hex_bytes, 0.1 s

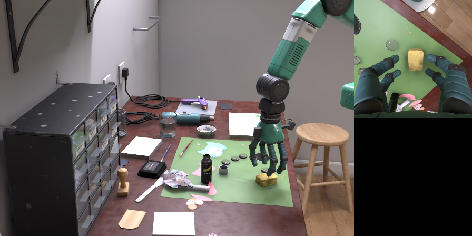R 279 640 1312, 0 100 0, 43 0 -90, 57, tips 18 -36 147, 18 36 146, -18 36 146, -18 -36 146. Camera 695, 0 35 94, 100 0 0

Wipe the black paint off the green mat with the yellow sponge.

7F982383280080081A8DF800800800800800800800800800800800800
